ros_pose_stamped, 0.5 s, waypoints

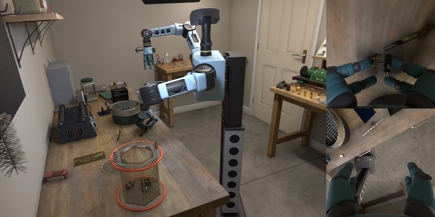R 438 -334 299, -1 0 -100, 1 -100 0, 112, tips 19 -66 131, 19 66 131, -19 66 131, -19 -66 131. L 415 71 -4, 4 -6 -100, 80 59 0, 29, tips 19 23 108, 19 -22 108, -19 -15 105, -19 15 105. Base. Camera 139 1324 642, 12 -92 -38, -99 -11 -6
right_pose: {position: {x: 0.4382, y: -0.3343, z: 0.2991}, orientation: {x: 1.000, y: 0.004, z: -0.004, w: 0.000}}
right_gripper: {position: 0.1117}
right_thumb: {thumb_x: 0.0186, thumb_y: -0.0659, thumb_z: 0.1311}
right_index: {index_x: 0.0186, index_y: 0.0657, index_z: 0.1312}
right_middle: {middle_x: -0.0186, middle_y: 0.0657, middle_z: 0.1312}
right_ring: {ring_x: -0.0186, ring_y: -0.0657, ring_z: 0.1312}
left_pose: {position: {x: 0.4155, y: 0.0708, z: -0.0042}, orientation: {x: 0.450, y: 0.892, z: -0.019, w: 0.032}}
left_gripper: {position: 0.0288}
left_thumb: {thumb_x: 0.0186, thumb_y: 0.0230, thumb_z: 0.1083}
left_index: {index_x: 0.0186, index_y: -0.0220, index_z: 0.1077}
left_middle: {middle_x: -0.0186, middle_y: -0.0147, middle_z: 0.1051}
left_ring: {ring_x: -0.0186, ring_y: 0.0147, ring_z: 0.1050}
base: {forward: 0.0000, left: 0.0000, turn_left: 0.000}

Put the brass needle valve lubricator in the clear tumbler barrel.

right_pose: {position: {x: 0.4382, y: -0.3342, z: 0.2993}, orientation: {x: 1.000, y: 0.004, z: -0.004, w: 0.001}}
right_thumb: {thumb_x: 0.0186, thumb_y: -0.0658, thumb_z: 0.1312}
left_pose: {position: {x: 0.4152, y: 0.0713, z: 0.0376}, orientation: {x: 0.449, y: 0.892, z: -0.019, w: 0.033}}
left_gripper: {position: 0.0131}
left_thumb: {thumb_x: 0.0186, thumb_y: 0.0153, thumb_z: 0.1048}
left_index: {index_x: 0.0186, index_y: -0.0123, index_z: 0.1032}
left_middle: {middle_x: -0.0186, middle_y: -0.0133, middle_z: 0.1039}
left_ring: {ring_x: -0.0186, ring_y: 0.0133, ring_z: 0.1038}
base: {forward: -0.0001, left: 0.0000, turn_left: 0.000}
